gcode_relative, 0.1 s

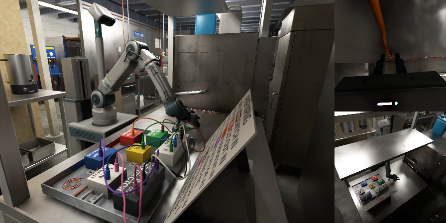R 631 81 16, 27 77 -57, -94 33 -1, 22. Base. Camera 865 -839 356, -39 88 -28, 91 41 1

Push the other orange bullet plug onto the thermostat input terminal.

G91 G1 X-0.3 Y-0.1 Z-0.6
